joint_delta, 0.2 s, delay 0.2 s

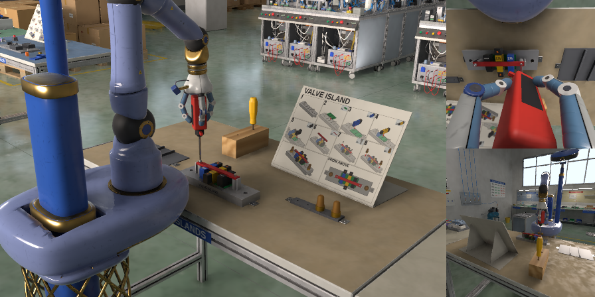R joints -2 -6 11 130 0 54 -48, 350 65 213, 3 -1 -100, 49 87 1, 40, tips 0 -24 145, 27 16 146, -24 15 145. Torso joints 577. Base. Camera -696 -1105 716, 65 67 -36, 71 -70 0

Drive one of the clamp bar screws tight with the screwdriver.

R501503499503499495499485t500518492i463485479m536487478
